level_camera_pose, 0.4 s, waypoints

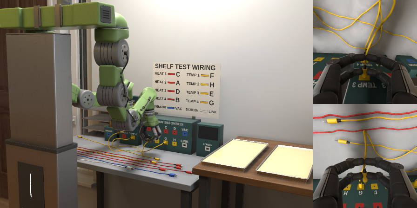R -26 470 1824, 6 99 11, -86 0 51, 0, tips 19 -7 131, 18 6 130, -18 10 129, -18 -11 129. L -153 445 2004, 6 99 10, -88 0 48, 0, tips 18 8 131, 18 -6 131, -18 -11 130, -18 11 130. Base. Camera 1351, 0 14 99, 100 -1 0
R494617706506599511414500551000t500500500i500500500m500500500r500500500 L462611751506599510412500548000t500500500i500500500m500500500r500500500 B500500500

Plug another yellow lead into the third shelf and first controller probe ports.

R494618706506599511414500551000t500509494i500486491m500488493r500513493 L463611753506599511412500548000t500489493i500517489m500514491r500486492
